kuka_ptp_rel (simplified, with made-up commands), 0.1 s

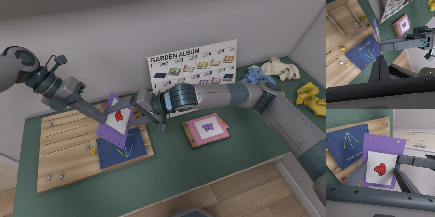R joints 73 18 -72 113 -126 58 -60, 591 177 982, 34 75 -57, 24 52 82, 89. L joints 130 41 -142 91 157 -70 173, 576 234 1024, -24 -51 -82, -34 -75 57, 1. Torso joints 630. Base. Camera 223 143 1522, 54 -19 -82, -32 -95 1

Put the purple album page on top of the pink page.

R: GRIP(69.7)
L: PTP_REL {A1 0.06, A2 0.11, A3 -0.02, A4 0.13, A5 -0.07, A6 0.16, A7 0.01}
L: GRIP(15.8)
